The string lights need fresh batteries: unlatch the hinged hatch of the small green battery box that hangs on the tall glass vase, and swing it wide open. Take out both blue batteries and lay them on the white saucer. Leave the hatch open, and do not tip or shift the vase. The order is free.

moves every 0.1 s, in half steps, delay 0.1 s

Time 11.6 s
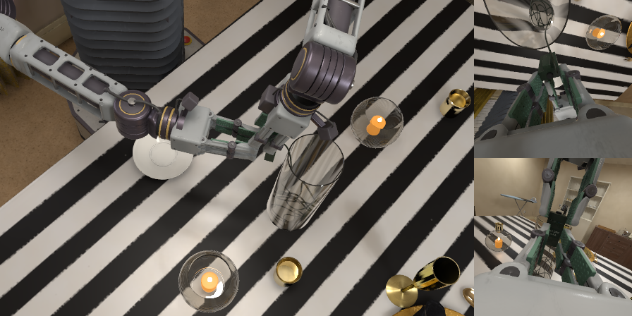C565 R521715357598500478478500402022e383712429 L527704356480598508472501404033e557642452

R518488500
R510494500 L498496504
R506496501
R503496500
hold
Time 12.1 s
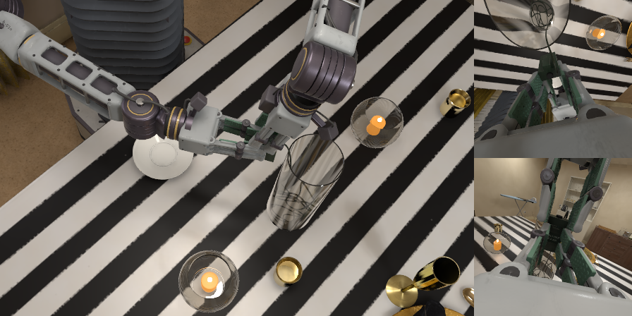C565 R525714356598500478478500402022e387712429 L528704356480598507472501404033e557642453

L495496504500500500500
R500496503500500500487
hold
hold
hold
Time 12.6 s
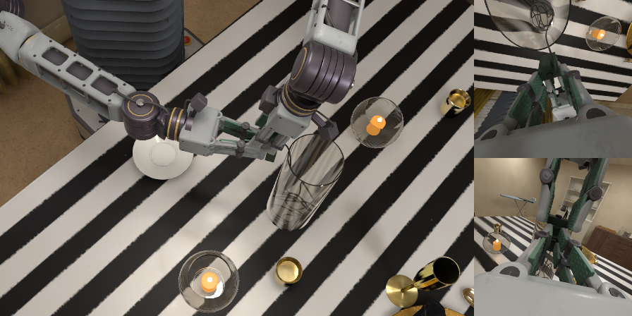C565 R525714356598500478478500402008e388712429 L528704356480598507472501404033e557642453

R500494503500500500497
hold
R501496504500500500508
hold
hold
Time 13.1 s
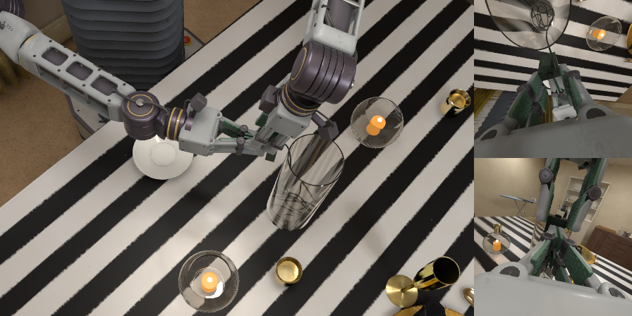C565 R525714356598500478478501402000e388712429 L528704356480598508472502404033e557642453

hold
hold
hold
hold
hold
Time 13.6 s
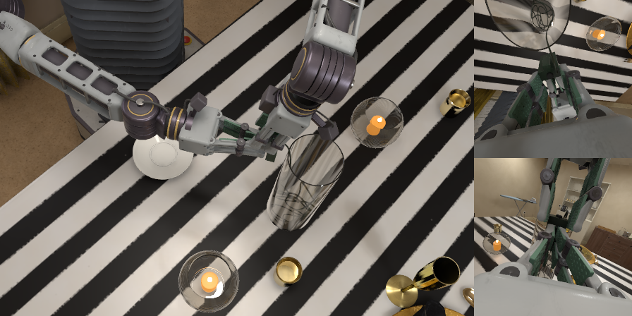C565 R525714356598500478478500402007e387712429 L528704356480598507472501404033e557642452

R497496503
hold
hold
hold
R497496503
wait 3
R498496504500500500514
hold
R498496501
